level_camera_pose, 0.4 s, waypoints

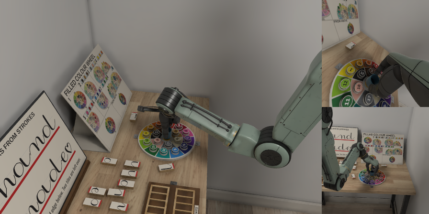R 40 757 887, -1 100 0, 18 0 98, 18, tips 19 31 149, 20 81 150, 8 54 76, -14 51 68. Base. Camera 815, 1 59 81, 100 -2 0
R510689472499600500518500598018t500500500i500500500m500500500r500500500 B500500500

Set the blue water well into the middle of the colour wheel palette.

R510689472500600500570500571002t502516496i502484496
